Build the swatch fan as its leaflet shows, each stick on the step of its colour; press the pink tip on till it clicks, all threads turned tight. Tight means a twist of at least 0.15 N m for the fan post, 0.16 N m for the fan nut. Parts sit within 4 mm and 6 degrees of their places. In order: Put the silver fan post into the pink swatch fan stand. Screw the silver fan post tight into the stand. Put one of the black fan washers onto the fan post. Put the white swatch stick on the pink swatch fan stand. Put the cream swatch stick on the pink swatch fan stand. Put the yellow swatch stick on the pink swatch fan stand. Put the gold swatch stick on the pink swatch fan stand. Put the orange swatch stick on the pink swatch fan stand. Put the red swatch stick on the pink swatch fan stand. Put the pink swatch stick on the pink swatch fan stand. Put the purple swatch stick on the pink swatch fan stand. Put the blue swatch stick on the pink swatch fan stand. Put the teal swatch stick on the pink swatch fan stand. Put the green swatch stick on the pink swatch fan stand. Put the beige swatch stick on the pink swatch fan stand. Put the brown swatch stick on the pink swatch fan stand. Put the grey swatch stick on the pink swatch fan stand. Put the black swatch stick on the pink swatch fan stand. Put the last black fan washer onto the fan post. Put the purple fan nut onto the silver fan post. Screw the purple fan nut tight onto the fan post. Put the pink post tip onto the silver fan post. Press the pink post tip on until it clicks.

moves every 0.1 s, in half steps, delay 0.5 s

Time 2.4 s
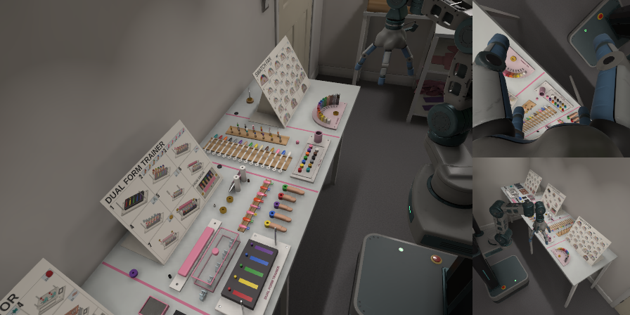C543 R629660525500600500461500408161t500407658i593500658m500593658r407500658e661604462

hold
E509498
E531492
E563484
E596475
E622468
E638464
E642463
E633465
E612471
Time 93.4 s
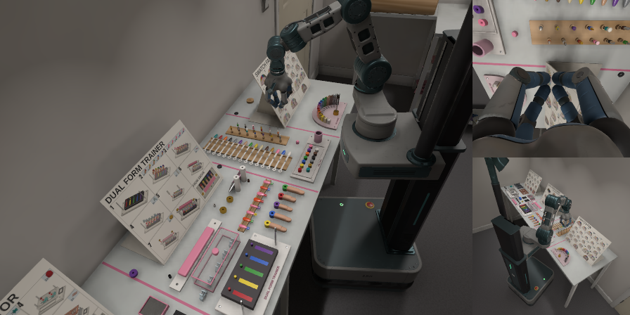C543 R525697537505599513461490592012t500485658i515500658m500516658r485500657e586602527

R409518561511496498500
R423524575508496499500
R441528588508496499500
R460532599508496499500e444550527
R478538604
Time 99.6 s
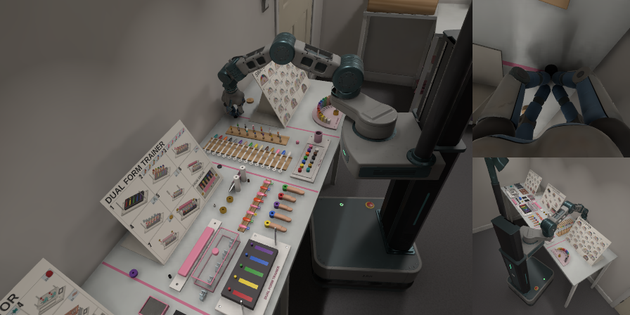C543 R479734579503597525436482575012t500484657i515500657m500516658r485500657e536637540

R498500482498496499500
R498500486
R497500493500498500500
R500496497
R501490498
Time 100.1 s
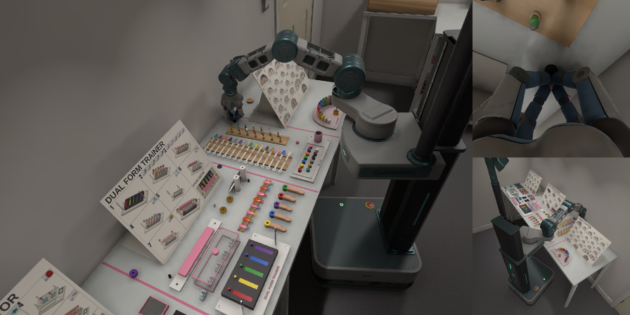C543 R477734571499598521426485565012t500484657i515500657m500516658r485500657e537635538

R500480500496500499500
R502466501491498499500
R503454500487492498500
R507446493485484497500
R513450485485478497500e530476513
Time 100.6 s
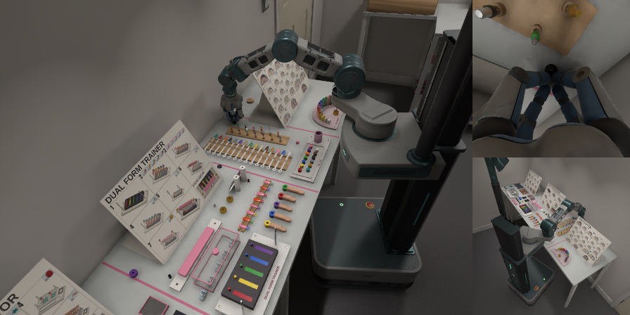C543 R477733569499598521424485564012t500484657i515500657m500516658r485500657e537634537

R520462475485476497500e531480512
R522476472485478497500
R520488472487482498500
R516496477488488499500
R511498484493492500500
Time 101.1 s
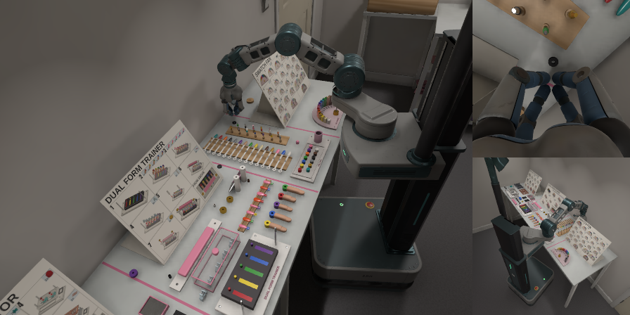C543 R478722568499599511419492558013t500484657i515500657m500516658r485500657e540629539

R506500492
R502500497
hold
hold
hold
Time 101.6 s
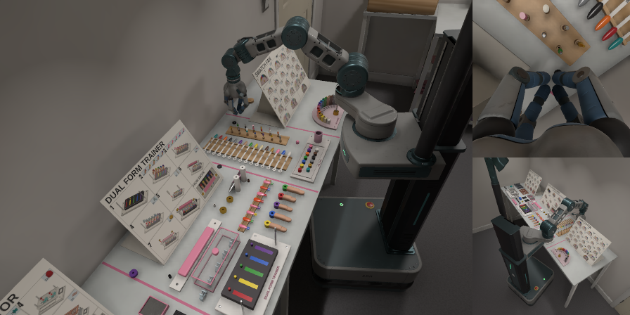C543 R483718561500600500411500545013t500484657i516500657m500516658r485500657e547624541

Rt500496502i506500502m500504502r494500502
Rt500478507i530500508m500522507r471500508
Rt500454507i571500503m500544507r432500503
Rt500437501i590500488m500564501r413500490
Ri580500475m500552497r426500481
Rt500468494m500540492r449500476
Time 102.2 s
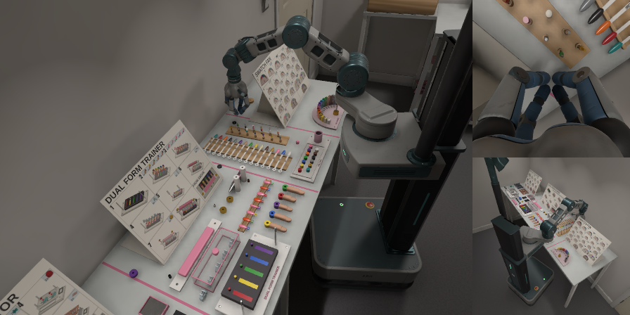C543 R484718560500600500410500544013t500484657i516500657m500516658r485500657e548624542

Rt500483494i523500484r474500483
Ri510500492m500512496r485500488
Rm500505498
Rt500511499m500490499
Rt500512500
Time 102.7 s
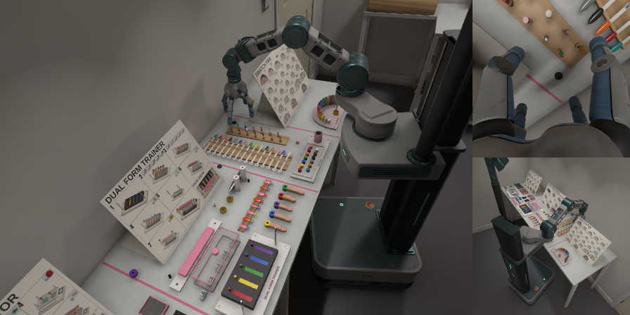C543 R484718560500600500410500544130t500423663i600500655m500572664r404500657e548624542

Rt500512500m500489500
Rt500512500m500489500
Rt500512500m500489500
Rt500512500m500489500
Rt500511500m500489500
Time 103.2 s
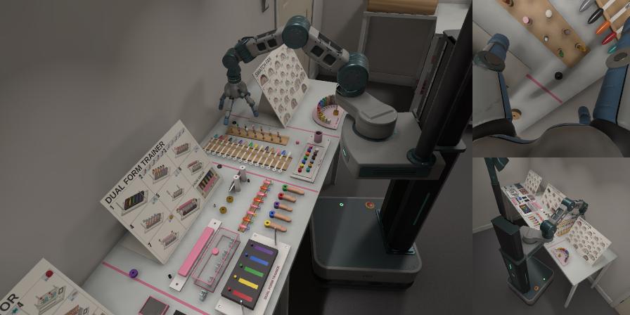C543 R484718560500600500410500544161t500409658i623500639m500591658r376500639e548624542

Rt500512500m500489500
Rt500512500m500489500
Rt500512500m500489500
Rt500512500m500489500
Rt500512500m500488500
